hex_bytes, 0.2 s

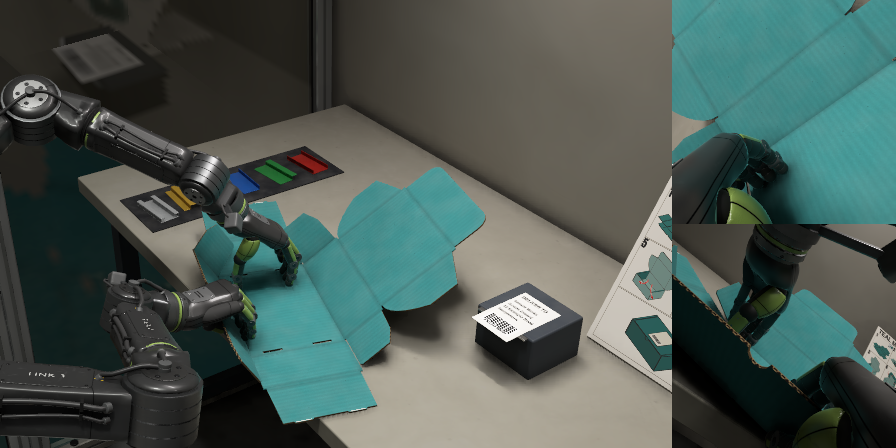R -150 940 1279, 40 87 29, 71 -49 51, 0, tips 17 39 124, 24 53 124, 4 50 124, -12 45 118, -27 52 109. L -116 937 1410, -8 100 -3, -93 -9 -36, 73, tips 15 -3 124, 21 -90 125, 4 -91 125, -13 -91 122, -28 -93 108. Base. Camera 960, 0 50 86, 100 -1 0

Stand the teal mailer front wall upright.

8397AE7CC80182F7AFFE87FC80080C80280D8088008008008008008008008008007C08958107EE81A7A93D880080080080080080080080080080080080080080080086A8947A5
